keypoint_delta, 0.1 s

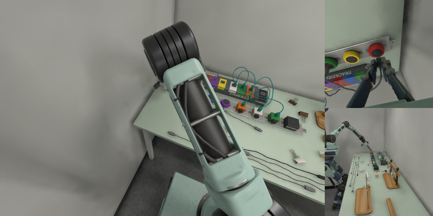R 53 637 663, 22 82 53, -92 -1 40, 15. Base. Camera 725, 0 82 58, 100 0 0

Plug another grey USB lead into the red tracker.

R500501500486499506514500494 B500500500
